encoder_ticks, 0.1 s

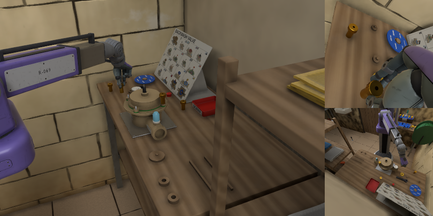R joints -28 83 124 12 -53 -24, 632 359 112, -7 -7 -100, 68 72 -10, 20, tips 15 28 122, 24 64 123, 6 62 123, -8 29 70, -16 30 61. Torso joints 702. Base. Camera 89 -831 694, 48 73 -49, 83 -56 -4
1730,2987,124,2187,1445,1779,20,15,28,122,24,64,123,6,62,123,-8,29,70,-16,30,61,702,0,0,2048

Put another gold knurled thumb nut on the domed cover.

1785,3022,129,2338,1309,1436,4,17,46,116,23,54,121,5,54,120,-8,28,66,-16,30,58,701,0,0,2048
